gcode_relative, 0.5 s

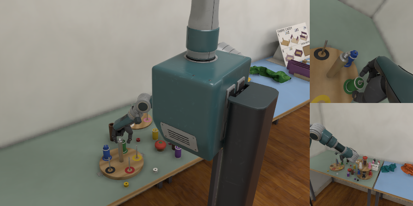R 515 -155 77, -1 0 -100, 80 60 0, 24, tips 15 20 124, 15 74 125, 6 44 72, -10 40 62, -21 40 57. Base. Camera -274 576 885, 55 -67 -50, -78 -63 -1

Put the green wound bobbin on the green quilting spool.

G91 G1 X12.1 Y-9.7 Z34.4 A-0.2 B-0.2 C-24.0 S24.0
M100 (middle) 0.0 -0.1 1.1
M100 (ring) 0.1 -0.3 3.6
M100 (little) 0.3 -0.9 1.5
